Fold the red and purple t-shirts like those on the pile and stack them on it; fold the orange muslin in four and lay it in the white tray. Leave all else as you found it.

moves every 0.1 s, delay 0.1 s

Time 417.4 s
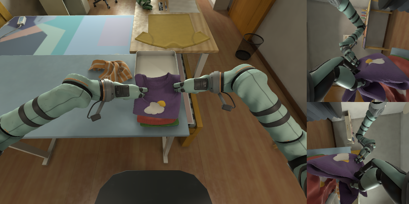C556 R521595326457573553410466474002t513527605i518542605m505543606e606600264 L490595321537573557407534516002t513473605i518458605m504457606e389588270 E500550

R503499505499500500500 L503500505499500500500
R505500509 L505500509498500500500
R506501512499500500500 L506501512498500500500
R505502515498500500500 L505502514498500500500
R503503517498500500500 L502503516
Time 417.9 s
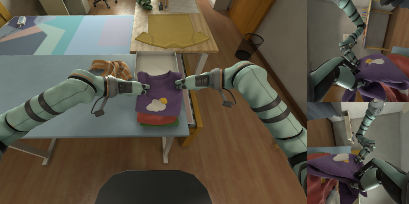C556 R523596331457574551410465475002t513527605i518542605m505543606e605598267 L492596326537575555407535515002t513473605i518458605m504457606e392587275 E500550

R501505517498500499500 L501505517498500500500
R500507516498500499500e489502510 L500507517498500500500
R500508516498501500500e488503509 L500507517498500500500
R500509516498501500500 L499509516498500500500
R500509516498500500500 L499509515498500500500
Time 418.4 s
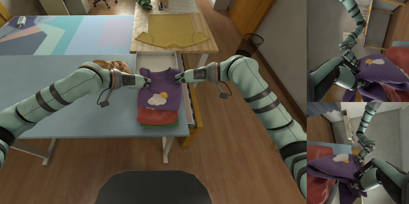C556 R523600341457577548410464477002t513527605i518542605m505543606e600598272 L492601336537577552407535514002t513473605i518458605m504457606e395587279 E500550

R500510516497500500500 L500509515497500500500
R500510516497500500500 L500510515497500500500
R500511515497500499500 L500511515497500500500
R500511513496501499500 L500512514496500500500
R500512512495501500500 L499513513495499500500
